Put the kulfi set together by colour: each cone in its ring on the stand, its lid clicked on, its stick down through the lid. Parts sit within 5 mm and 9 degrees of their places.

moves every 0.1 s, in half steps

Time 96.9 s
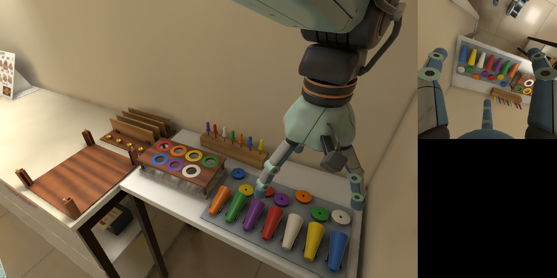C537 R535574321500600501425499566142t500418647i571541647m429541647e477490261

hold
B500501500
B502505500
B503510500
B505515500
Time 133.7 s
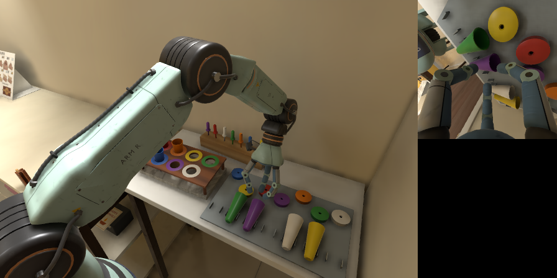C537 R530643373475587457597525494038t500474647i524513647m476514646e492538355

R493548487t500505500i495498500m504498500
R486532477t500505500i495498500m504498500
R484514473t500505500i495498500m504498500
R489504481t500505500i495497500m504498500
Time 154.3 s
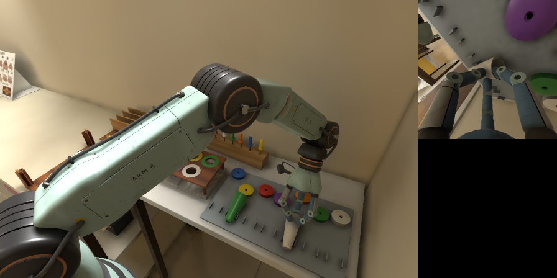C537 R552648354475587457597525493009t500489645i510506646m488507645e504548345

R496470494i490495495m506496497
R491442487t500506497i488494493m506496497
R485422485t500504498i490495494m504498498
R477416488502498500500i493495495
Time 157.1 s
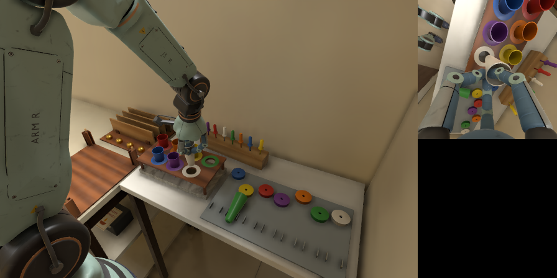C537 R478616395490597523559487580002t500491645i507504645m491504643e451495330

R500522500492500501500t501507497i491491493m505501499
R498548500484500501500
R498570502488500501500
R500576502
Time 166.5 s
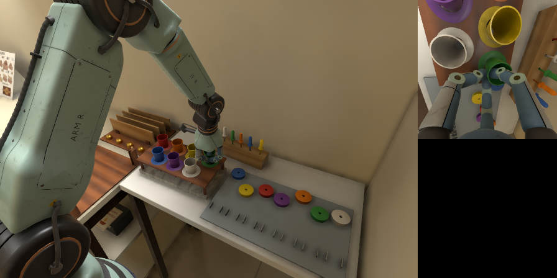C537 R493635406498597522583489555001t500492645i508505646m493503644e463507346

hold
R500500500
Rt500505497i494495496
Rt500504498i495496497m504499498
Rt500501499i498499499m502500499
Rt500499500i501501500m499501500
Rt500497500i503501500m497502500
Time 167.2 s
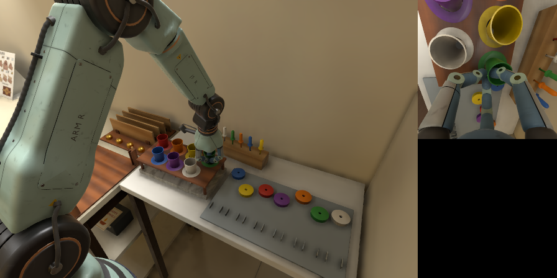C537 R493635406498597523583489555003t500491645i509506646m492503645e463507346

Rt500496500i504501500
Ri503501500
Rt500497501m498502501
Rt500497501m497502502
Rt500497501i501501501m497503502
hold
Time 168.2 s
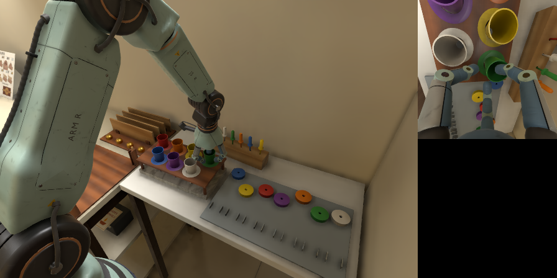C537 R493633406499597523583488555034t500474647i521512647m479512647e462506345

R514466495498498500500
R527474490496494498500
R539486485496488498500m497502500
R556502480494482498500
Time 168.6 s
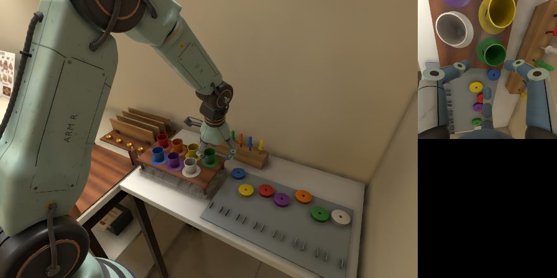C537 R498627404499598521580489559066t500459646i535521647m465520647e463505342

R566518477490480497500
R568528475488476497500
R568530477490474497500
R566532477490476495500
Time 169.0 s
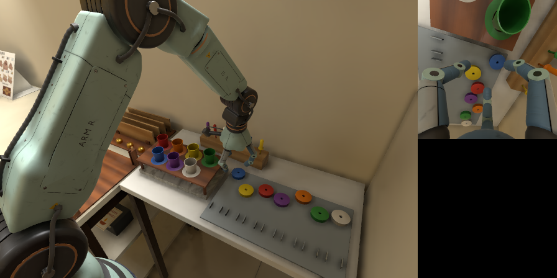C537 R515633398497599512566493575067t500459646i536521647m464521647e471511345

R566534475490476495500
R566534477490476495500
R564534477490476495500
R560534478490478495500
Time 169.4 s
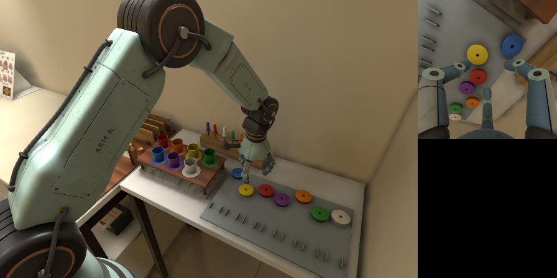C537 R529641392498600504551497586067t500459646i536521647m464521647e481519347

R556532480490480495500
R547526481494486498500
R537520485496492498500
R521512491
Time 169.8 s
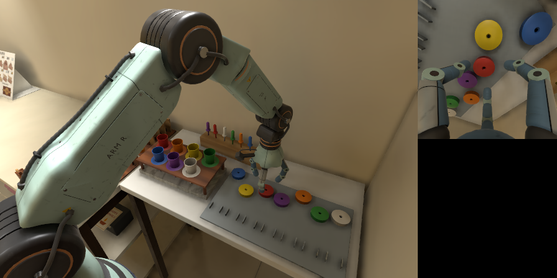C537 R539646388500600500542500591067t500459646i536521647m464521647e487526349

R506504498
hold
hold
R498520498t500505500i495497500m504498500
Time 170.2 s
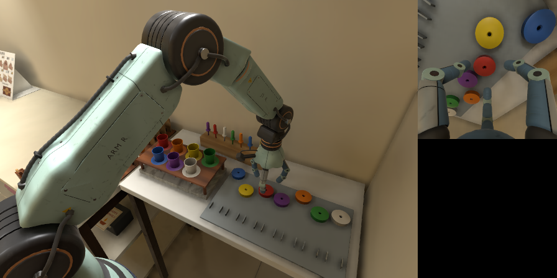C537 R539646388500600500542500591067t500459646i536521647m464521647e488527349

R496538494
R496540496t500505500m504498500
R498532498t500505500i495497500m504497500
R498518500t500505500i495497500m504497500
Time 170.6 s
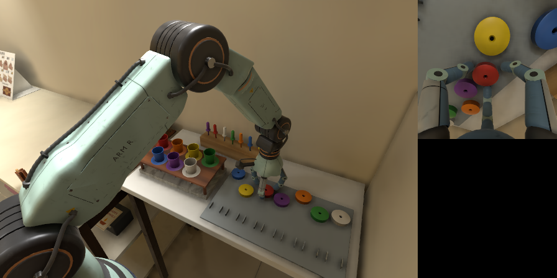C537 R538655387500600500542500591054t500465647i530517647m469518647e490531350

R500506500t500505500i495497500m504497500
Rt500505500i495497500m505498500
Rt500499500i495497500m500500499
Ri495497500m499500500
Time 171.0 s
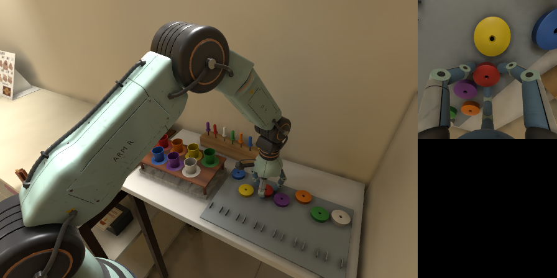C537 R538655387500600500542500591048t500467647i525514647m470518647e490531350

Rt500505499i495497498m506496498
R500496500t500515496i485492493m517490494
R498470502t500522492i477487487m527485488
R492440505500498500500t500523491i474485485m529482486
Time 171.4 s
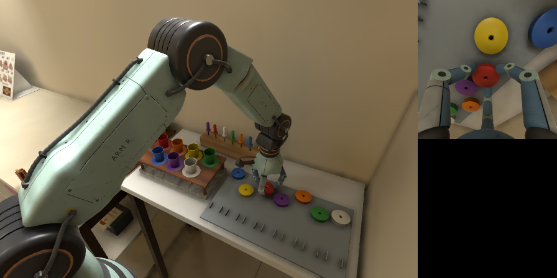C537 R538650388500600500542500591043t500470646i522512646m471518646e489529350

R473422514500496500500i475486486
R452418525500496500500
R435430535500494500500i476488487
R425442543500492502500
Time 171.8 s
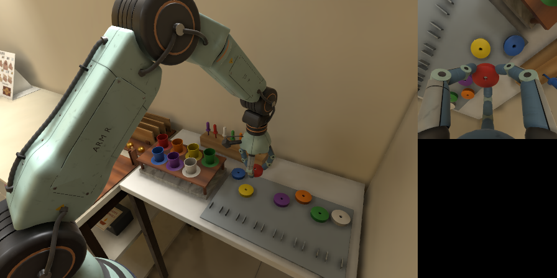C537 R526634394501600500538500592043t500470646i522512645m472518646e479518348

R418454546500492502500
R416464548500492500500
R410472550500492500500
R410478550500492502500
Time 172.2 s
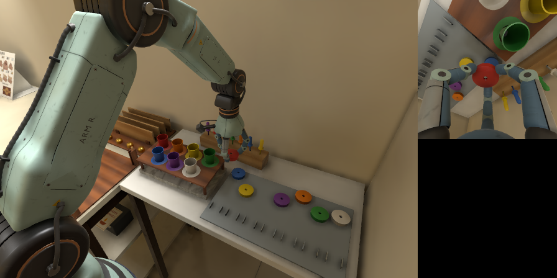C537 R507627404501600500533500595043t500470646i522512645m472518646e468511349

R410480550500492502500i475489487m528481485
R410484550500492502500
R408486551500492502500
R410490550500492500500
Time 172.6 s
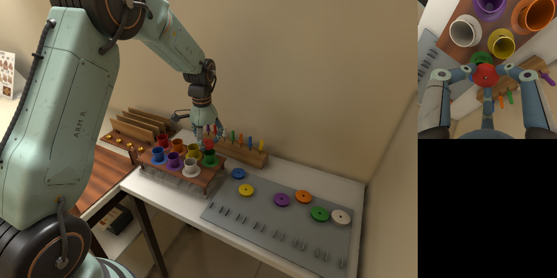C537 R487623416500600500527500596043t500470646i521512645m471517646e459509352

R410492550500492500500
R408494551502494502500
R408494551502494502500
R408496549500492500500
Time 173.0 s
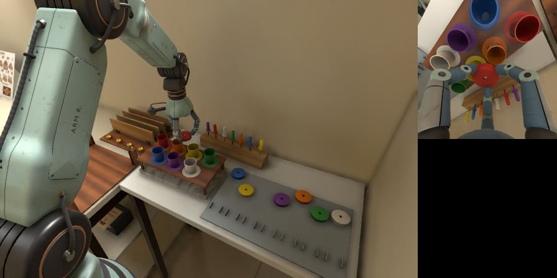C537 R466622427501600500522500598043t500470646i521512645m471517646e451510357

R408498551500492500500
R412500550500494502500t500522491i476490488m528481486
R425500541500496502500
R442500532
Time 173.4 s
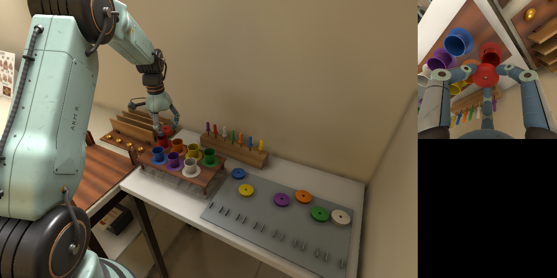C537 R450622436500600499518501598043t500470646i521513645m471517646e443513363

R471498516
R492500505
hold
R500500500502498500500
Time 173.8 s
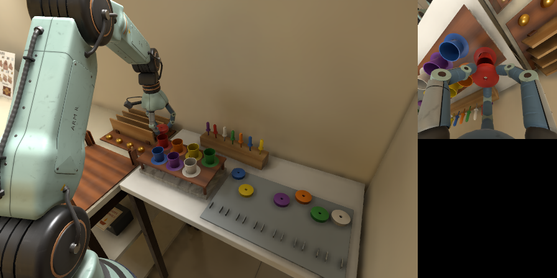C537 R446621438500600500518500598043t500470646i521513645m471517646e441514364

hold
hold
R496522498496500498500m529481485
R490544495494500494500
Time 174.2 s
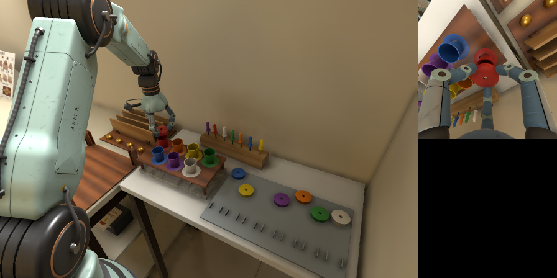C537 R445625437502600498517501599043t500470646i521513645m471517646e441515365

R492544497t500523490i475489487m530481484
R496534498
R500526498
R500528498
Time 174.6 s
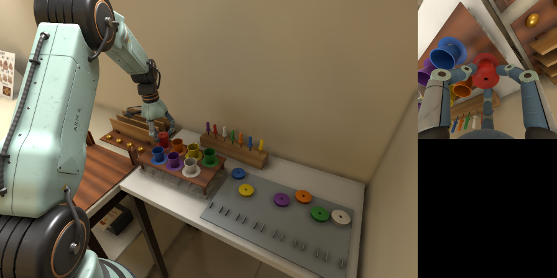C537 R445631437503600498517502599043t500471645i520514646m471518646e440518368

R498526500498500500500
Rt500521491i477484486m530481485
hold
hold
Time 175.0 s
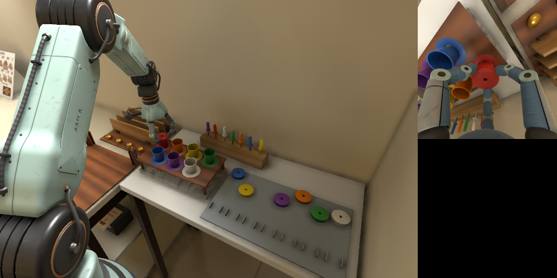C537 R445632437504600498517502599042t500471645i520512644m470518646e440519369

hold
R500504500t500511497i488493495m516490495
R500498500t500501500i499500500m500500501
R500496500t500498500i501501500m498501500
R502492500t500497500i503502500m497502500
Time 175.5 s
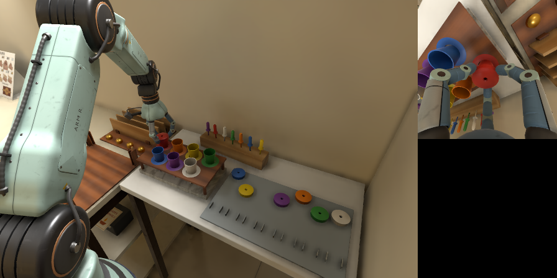C537 R445631437504600497517502599046t500469646i521513645m469519647e440519369

R504476496t500491499i512507500m493504499
R513458491500502500500t500489500i516508501m492504500
R540452475502512500500t500493500i512506501m496502500
R571456459502522500500t500497501m500499500
